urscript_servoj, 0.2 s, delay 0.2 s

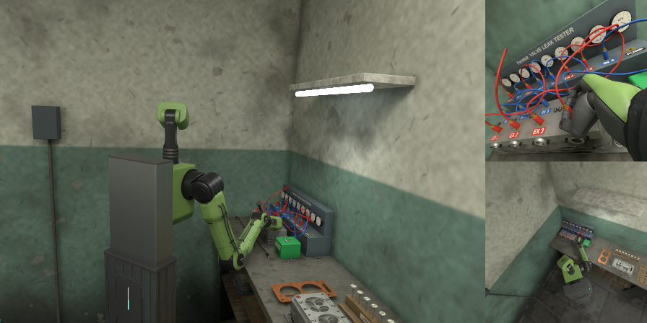R joints 13 10 103 -51 85, 644 -213 900, 72 49 -48, 54 -84 -5, 2, tips 17 34 106, 19 57 109, 6 45 62, -10 43 56. Torso joints 666. Base. Camera -910 -843 1513, 87 47 -16, 48 -88 5
servoj([0.2217, 0.1817, 1.8023, -0.8948, 1.4895])
rq_move(250)
set_thumb([0.017, 0.034, 0.106])
set_index([0.019, 0.057, 0.109])
set_middle([0.006, 0.045, 0.062])
set_ring([-0.010, 0.043, 0.056])
set_torso([0.666])
set_base([0.000, 0.000, 0.0000])

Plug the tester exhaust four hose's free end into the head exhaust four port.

servoj([0.1824, 0.2276, 1.8995, -0.9489, 1.5206])
rq_move(230)
set_thumb([0.017, 0.029, 0.106])
set_index([0.019, 0.063, 0.108])
set_middle([0.006, 0.045, 0.063])
set_ring([-0.010, 0.042, 0.056])
set_base([0.000, 0.000, -0.0002])
